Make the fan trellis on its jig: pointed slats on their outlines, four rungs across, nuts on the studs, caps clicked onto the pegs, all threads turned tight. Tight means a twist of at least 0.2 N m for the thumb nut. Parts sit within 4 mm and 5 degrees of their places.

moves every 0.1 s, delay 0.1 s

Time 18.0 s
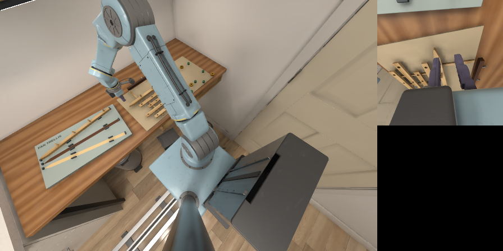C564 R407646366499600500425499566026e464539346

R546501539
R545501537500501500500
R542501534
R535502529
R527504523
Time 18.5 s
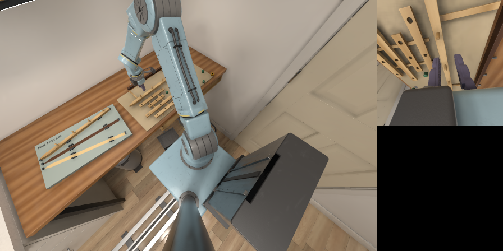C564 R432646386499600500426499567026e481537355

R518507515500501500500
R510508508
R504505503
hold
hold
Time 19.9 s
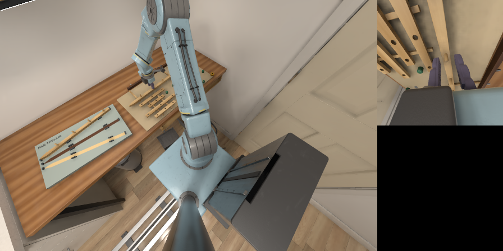C564 R441654394499600500426499568026e484542361

R499511501
R499504501
hold
hold
R500500500500500500474
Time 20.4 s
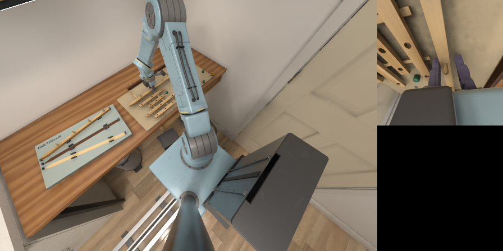C564 R440659394499600500426499568026e482545363

hold
hold
hold
hold
hold
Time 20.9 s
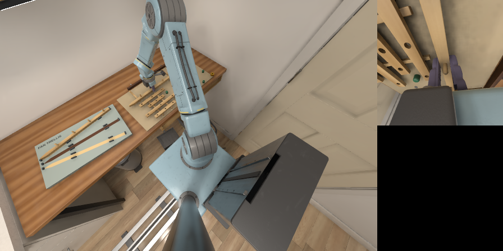C564 R440659394499600500426499568017e482545363

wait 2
R500494500
R500486500
R500475500
R498468498e511484488
R492460489500501500500
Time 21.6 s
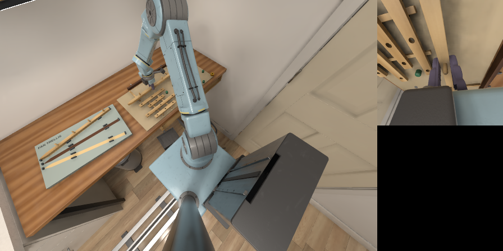C564 R440653394499600500426499568017e484542361

R484459478500503500500
R473473464500504499500
R467492456499504499500
R463500452499504500500
R463501451500504500500
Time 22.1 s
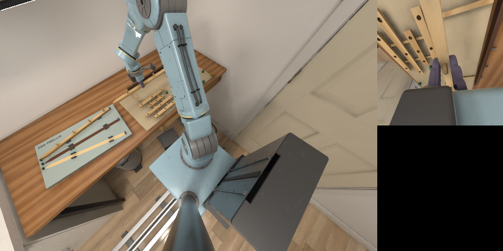C564 R429638380500600500430500571017e482532349

R464501451500505500500
R463501451500505500500
R464500451500504500500
R464501451500504500500
R464501452500505501500
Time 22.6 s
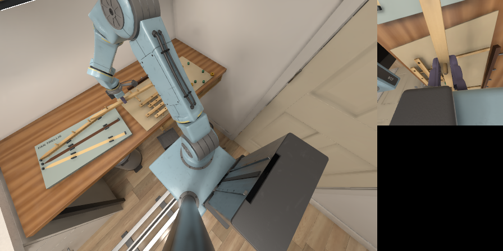C564 R409638353500600500436500577017e466531337

R463501451500505501500
R463500450500504500500
R463500451500504500500
R464501452500505500500
R463501451500505500500
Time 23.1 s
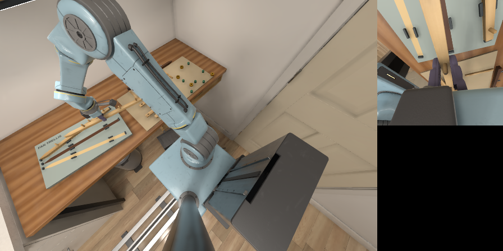C564 R389639326500600500444500583017e451534324

R464501452500504500500
R465501452499504501500
R466507454499504501500
R469515459500504500500
R479525472
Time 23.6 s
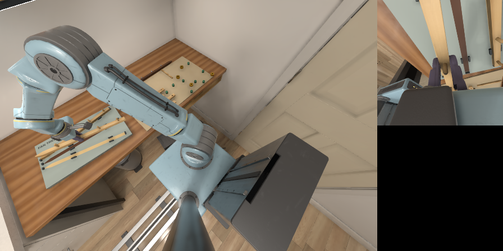C564 R370640299499600500451500587017e436542310

R490532486
R496528496
R499520499
R500510500
hold
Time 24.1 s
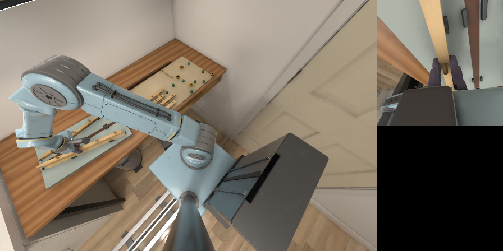C564 R364654290500600500453500588017e427553305

hold
hold
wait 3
R500502499494500497500
R500504499489500495500
R500505500489500495500
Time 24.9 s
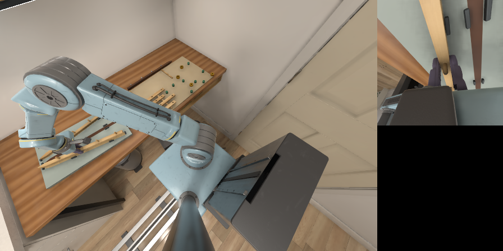C564 R363655290501600497453503588017e426554307

R500504499492500497500
R500505499496500498500
R500504501
R501502502
R502502504
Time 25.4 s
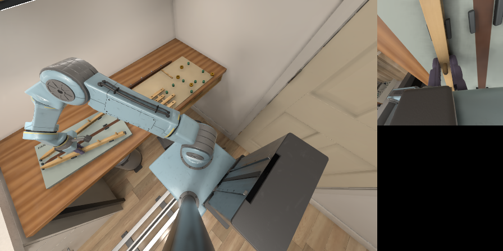C564 R363657290507599485453517587017e424559313

R501503504503500501500
R501503502506500503500
R501503501508500504500
R501504501509500505500
R500504500507500504500
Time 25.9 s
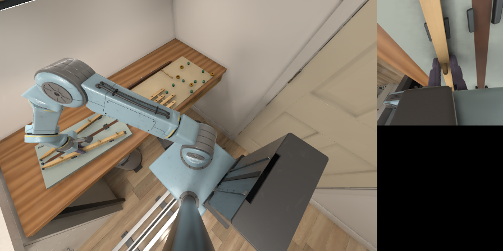C564 R364658291504600492453509588017e425557310

R500503500505500503500
R500502500
hold
hold
R500502500501500499510
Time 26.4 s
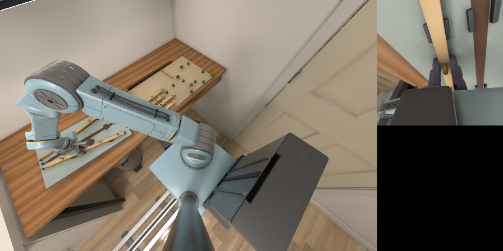C564 R364660291499600500453500588017e425555305

R500502500501500499509
R500501500
R500501500500500500500
R501500500
R501499498
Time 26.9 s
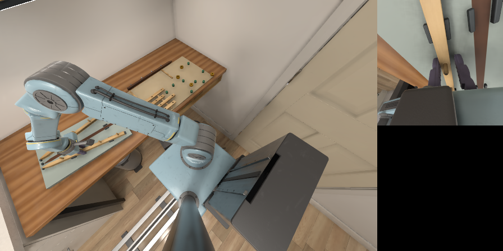C564 R364660291499600500453499588026e425555305

R501494498
R501486498500500499500
R500481499
R500480500
R501479504499502500500
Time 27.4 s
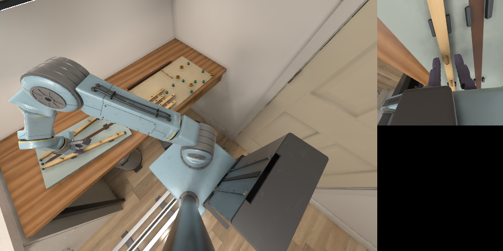C564 R364653290500600500453500588026e427552304

R504478510499506500500
R508483520500514499500e512487511
R514491530500522499500
R517497538499527499490
R518500540499529499500
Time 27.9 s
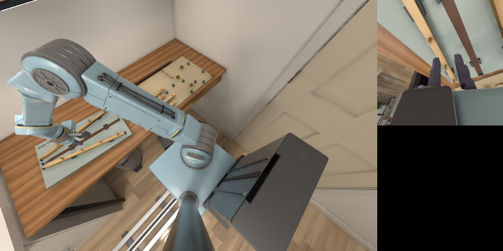C564 R369645301501600499477501597026e433546308

R517500540500531499500
R517500540500531498500
R517500540500531498500
R517501540500531498500
R518501540500531498500
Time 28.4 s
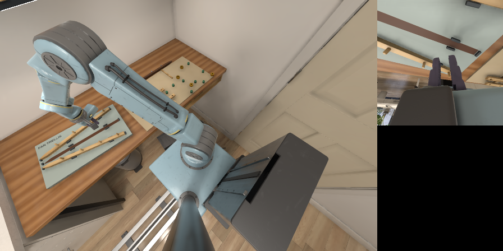C564 R378645323503600498535501593016e439542316

R518500540500530498500
R517500540500530498500
R517500539500530498500
R517501539500530498500
R517501540501531498500
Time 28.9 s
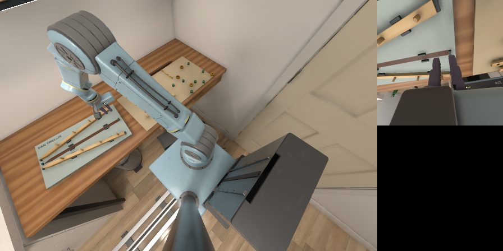C564 R388645345504600495582499558016e442541323

R517501540501530497500
R518500540501531497500
R518500540501531497500
R518500539501530497500
R517501539501530497500
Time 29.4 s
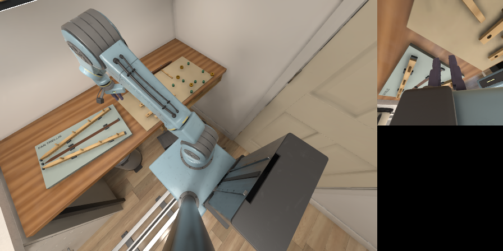C564 R398646367507600494600494502016e444543330

R517501540501531497500
R517501540501530497500
R517500540502530497500
R518500540502531497500
R517501539502530497500
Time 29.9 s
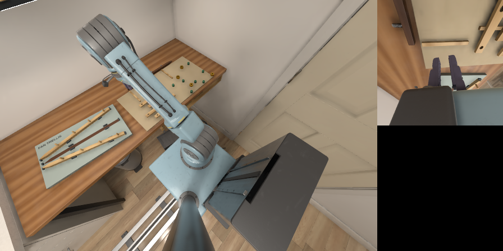C564 R407646389508599492583489445016e444549338

R517501539502530497500
R518501540502530496500
R518500541502531496500
R517500540502530496500
R517501539502530496500
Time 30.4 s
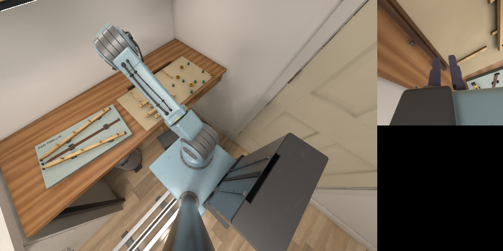C564 R417646411510599490538487408016e443559349

R518501540503530496500
R517501539503529496500
R517501539503530496500
R515503536503530496500
R514506531503530496500
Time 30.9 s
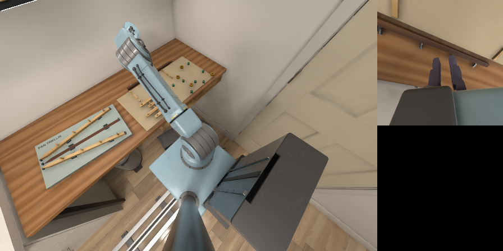C564 R426647433512599488480491402016e447576363

R511510524503530496500
R507514516503528496500
R504516509503524496500
R501514505502517497500
R500508502501509499500
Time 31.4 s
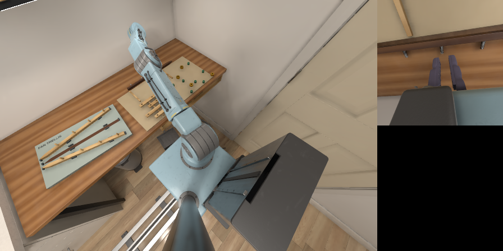C564 R431653443514598487434499425016e454594374

hold
hold
R500500500500500500500
hold
R500500500
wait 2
R501506499
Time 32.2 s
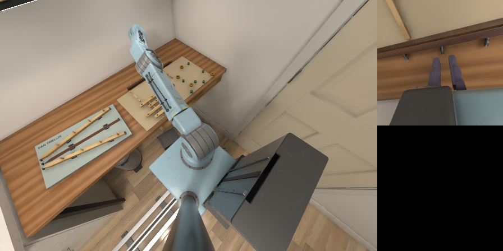C564 R431654443513598487430500429016e454597375

R503513498
R503519497
R502520496
R500514497
hold
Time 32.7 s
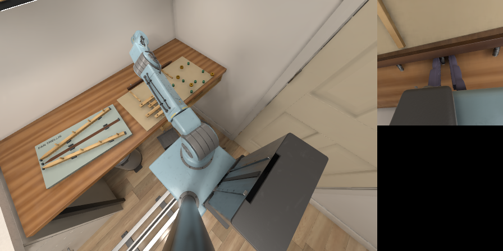C564 R432663442513598486430500429016e452597373

R500500499
R500500499500501499484
hold
R500500500500500500500
hold
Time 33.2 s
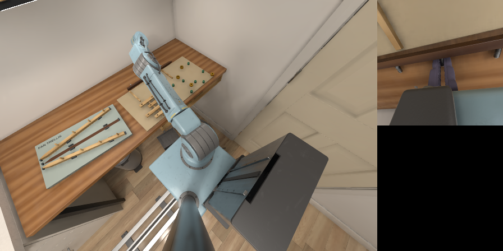C564 R432663441514598487430500429007e452597373

hold
hold
R500493501500500501500
R500486501502500502500
R499483501506500505500
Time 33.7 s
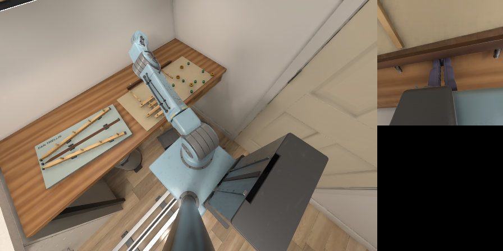C564 R432661442513598487430500429006e452596373

R498483500509500509500
R498483498511500512500
R499483495513500513500
R499486490514500514500
R500490486514500514500
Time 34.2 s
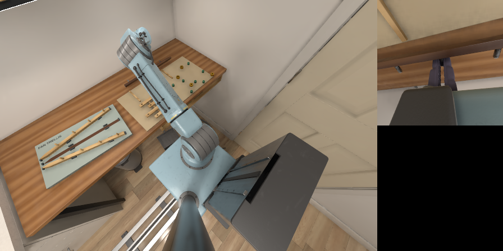C564 R431653440493600507430500429006e448575364

R501494483513500514500
R501497482513500513500
R502499484512500512500
R501499487511500511500
R501499490509500509500e541479509
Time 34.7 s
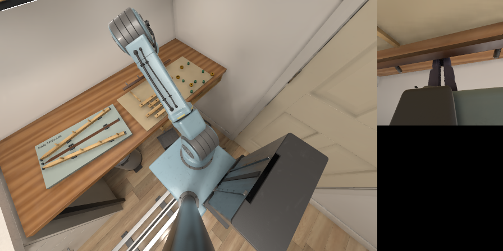C564 R431650431469590531430500429006e456552355

R501499493506500506500e536487511
R501498496504500505500e527492509
R499499496503500504500e521496508
R499499497503500504500e519497507
R501499497503500503500e517498506
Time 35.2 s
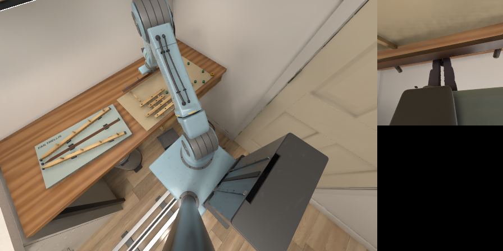C564 R431650428460583540430500429006e473545359

R501500495502500503500
R501501494502500503500
R499500496504500504500
R500499494508500507500
R500498491511500511500
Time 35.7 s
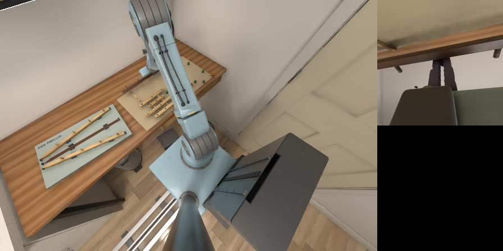C564 R431649425454577545430499429006e472544358

R500499491514500513500
R501501493514500513500
R500503495512500511500
R499506498510500509500
R499509500506500506500
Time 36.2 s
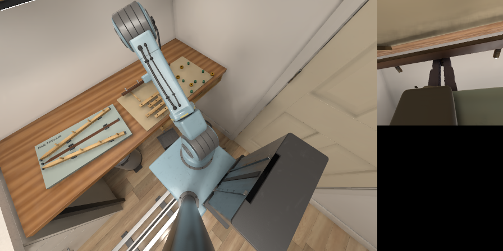C564 R431650421440553560430500429006e460549355

R500510500
R500506500
R500502500
hold
hold
hold
